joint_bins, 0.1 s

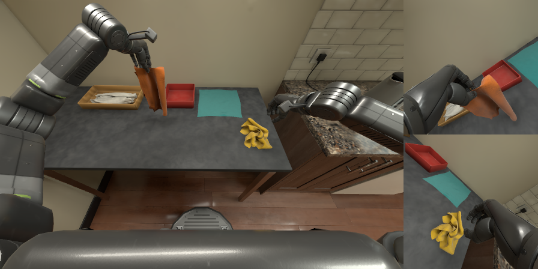R joints 67 74 -65 124 54 -62 48, 449 -286 206, 15 2 -99, 98 13 15, 22, tips 15 29 124, 21 65 125, 4 65 125, -13 65 122, -28 67 109. L joints 82 40 -60 89 49 -78 41, 616 225 321, 22 0 -98, -98 1 -22, 0, tips 15 -36 124, 21 -51 126, 2 -50 125, -13 -47 122, -28 -49 110. Torso joints 369. Base. Head 0 53. Camera 59 3 593, 61 0 -79, 0 -100 0

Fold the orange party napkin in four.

128 128 128 128 128 128 128 58 128 128 128 128 128 128 128 128 128 128 128 128 128 128 128 128 128 128 127 129 128 127 0 128 128 128 128 128 128 128 128 128 128 128 128 128 128 128 128 143 122 128 128 128
